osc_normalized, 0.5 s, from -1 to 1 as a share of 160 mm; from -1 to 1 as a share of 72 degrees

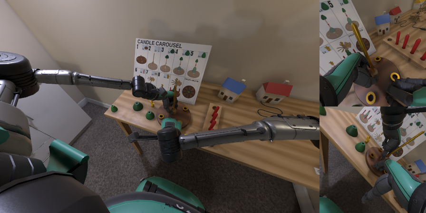R 331 106 30, 3 0 -100, 96 29 3, 96, tips 15 -12 123, 21 106 124, 4 107 125, -13 107 122, -28 104 102. L 462 119 49, -13 -39 -91, -95 32 0, 11, tips 16 -28 124, 15 -65 126, 6 -43 73, -10 -40 66, -21 -39 59. Base. Head 23 42. Camera 137 32 474, 58 29 -76, 38 -92 -6

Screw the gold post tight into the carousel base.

[0.000, 0.000, 0.000, 0.000, 0.000, 0.000, -0.84, 0.000, 0.000, 0.000, 0.000, 0.000, 0.000, 0.000, 0.000, 0.000, 0.000, 0.000, 0.000, 0.000, 0.000, 0.000, 0.008, -0.002, 0.000, 0.009, -0.001, -0.406, 1.00, 0.008, -0.051, -0.016, 0.011, 0.049, -0.014, 0.005, 0.005, -0.026, 0.001, 0.006, -0.026, 0.004, 0.003, -0.020, 0.000, 0.000, 0.000, 0.000, 0.000]
